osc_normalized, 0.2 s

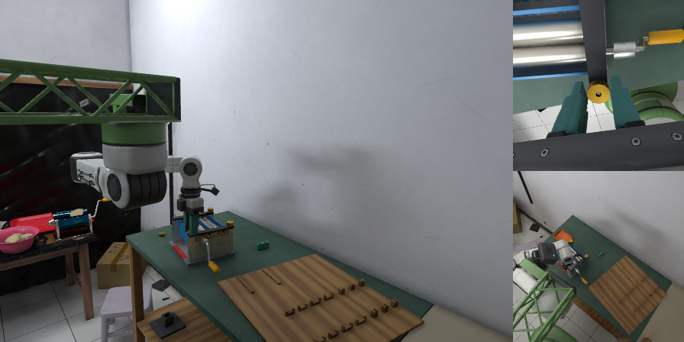R 589 152 134, -1 0 -100, -13 -99 0, 31. Base. Camera -2 -701 569, 72 67 -21, 69 -73 4

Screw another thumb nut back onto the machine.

[0.000, 0.000, 0.000, 0.000, 0.000, 0.152, 0.16, 0.000, 0.000, 0.000]
